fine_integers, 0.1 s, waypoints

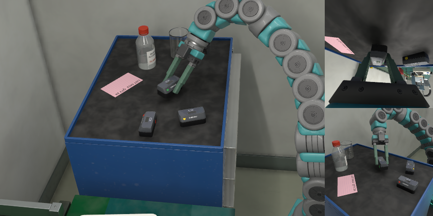R 559 42 894, 24 60 -76, -96 26 -10, 41. Camera -107 965 1686, 48 -63 -61, -82 -56 -7
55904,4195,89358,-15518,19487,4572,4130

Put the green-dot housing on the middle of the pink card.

60654,4907,89299,-13618,20587,3917,3291
